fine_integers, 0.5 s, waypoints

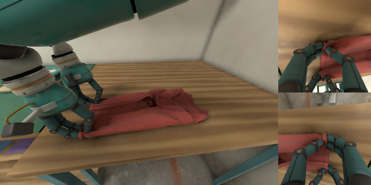R 356 149 17, 1 -20 -98, -7 98 -20, 7, tips 0 -13 145, 12 12 145, -12 12 145. L 479 157 18, 1 -20 -98, 7 -98 20, 5, tips 0 10 146, 12 -12 146, -12 -12 146. Base. Head -3 36. Camera 195 -4 255, 81 -4 -58, -5 -100 0
35628,14885,1710,-1120,31163,-3136,726,0,-1261,14544,1152,1170,14548,-1152,1179,14547,47855,15709,1805,29390,1091,59,533,0,1048,14569,1152,-1182,14627,-1151,-1208,14630,0,0,0,-519,6210

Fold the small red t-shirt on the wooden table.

35724,14337,1314,-1097,31155,-3258,0,0,-387,14598,1151,602,14699,-1151,593,14701,47825,15206,1506,29348,1072,6,16,0,642,14521,1152,-444,14676,-1151,-487,14676,-6,-3,-3,-515,6210
